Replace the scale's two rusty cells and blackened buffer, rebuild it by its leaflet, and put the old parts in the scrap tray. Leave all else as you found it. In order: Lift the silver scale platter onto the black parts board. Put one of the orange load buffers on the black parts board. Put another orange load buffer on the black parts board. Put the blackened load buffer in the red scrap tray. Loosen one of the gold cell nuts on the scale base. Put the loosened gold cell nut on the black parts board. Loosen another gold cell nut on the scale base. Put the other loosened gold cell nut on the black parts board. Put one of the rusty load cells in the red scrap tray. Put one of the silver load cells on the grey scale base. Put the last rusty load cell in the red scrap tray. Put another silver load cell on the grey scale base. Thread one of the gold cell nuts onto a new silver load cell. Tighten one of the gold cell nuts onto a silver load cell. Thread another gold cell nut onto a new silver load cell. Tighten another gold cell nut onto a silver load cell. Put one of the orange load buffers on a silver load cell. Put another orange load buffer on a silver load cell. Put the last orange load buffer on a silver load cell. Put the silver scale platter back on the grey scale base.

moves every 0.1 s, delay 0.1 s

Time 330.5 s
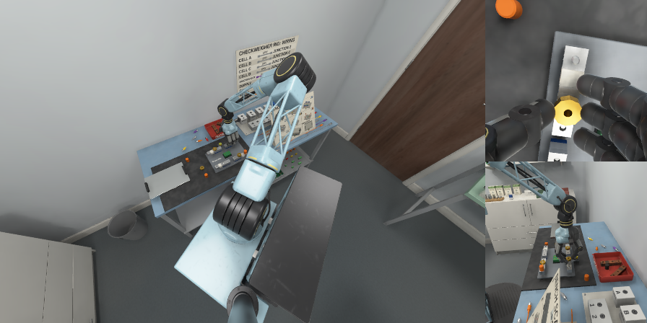C555 R478718452500600500560500420024t500477675i530518676m500524678r470519677e548576398

hold
R500502500
hold
hold
R500501500500507500500
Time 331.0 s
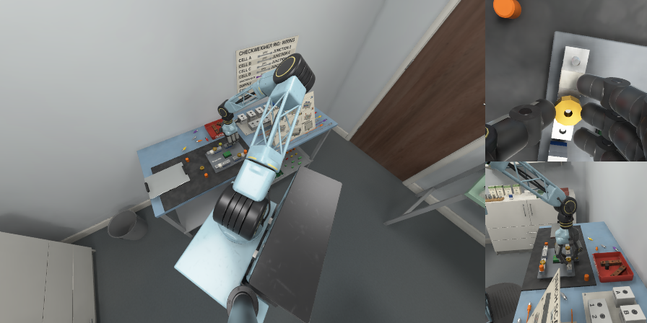C555 R478719452500600500560500420024t500478675i530518676m500524678r470519677e548576398

R500501500500517500500
R500501500500530500500e481484500
R500501500500541500500
R500501500500547500500
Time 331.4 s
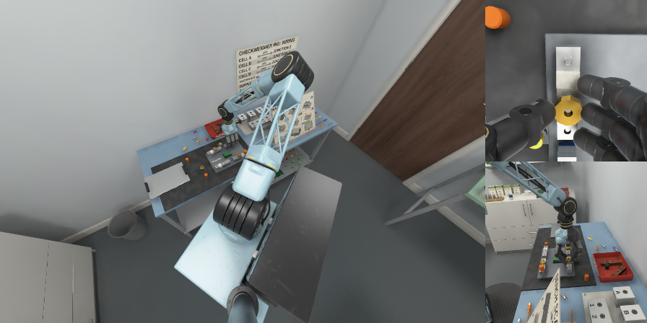C555 R477719452500600500535500406024t500478675i530518676m500524678r470519677e541571398

R500501500500549500500
R500500500500549500500m500491498r500499500
R500500500500549500500
R500501500500549500500
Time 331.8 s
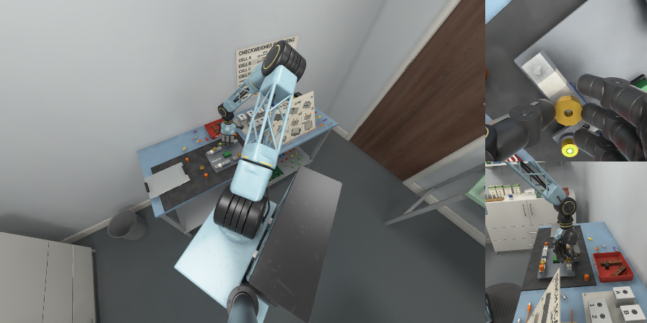C555 R478719452500600500468500405024t500478675i530518676m500524678r470519677e532564398

R500500500500550500500
R500500500500550500500
R500500500500551500500e474489499
R500501500500553500500
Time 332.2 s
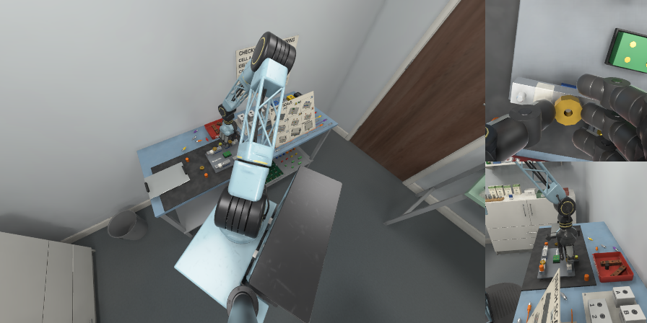C555 R478719452500600500414500449024t500477675i530518676m500524678r470518677e522559397

R500500500500554499500
R499500499500555499500
R499500499500556500500e472492498
R500500499500556500500
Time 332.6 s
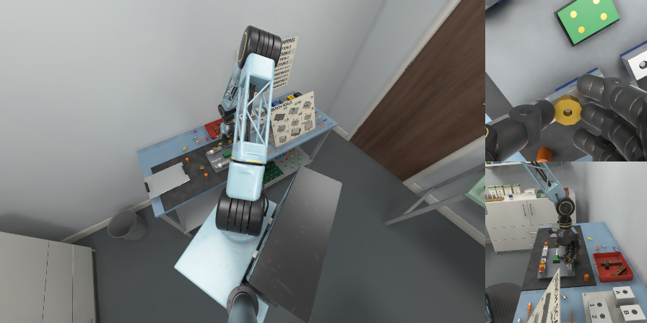C555 R478719452500600500406500533024t500477675i530518676m500523678r470518677e510554396

R500501500500556500500
R499500500500556500500
R499500500500556500500
R499500500500556500500
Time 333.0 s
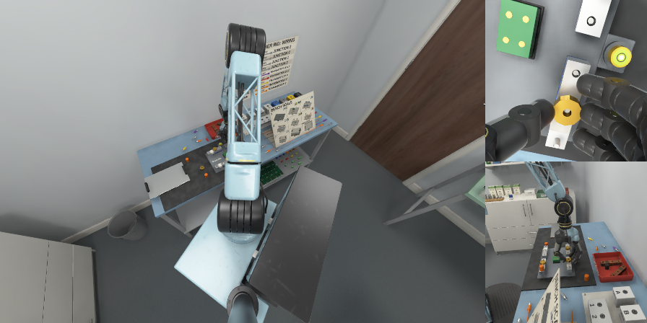C555 R478720451500600500449500586024t500477675i530518676m500523678r470518677e498552395

R499500500500556500500
R499500500500556500500
R499501500500556499500
R499500500500556499500e471501496
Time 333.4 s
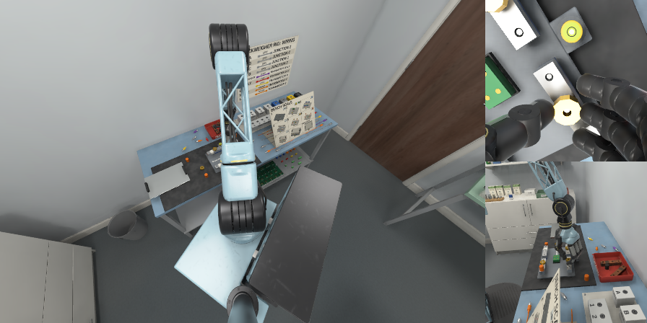C555 R477720451499600500525500597024t500477675i530518676m500523678r470518677e486551393

R498500500500556499500
R499500500501556500500
R499500501501556500500
R499500501500556500500
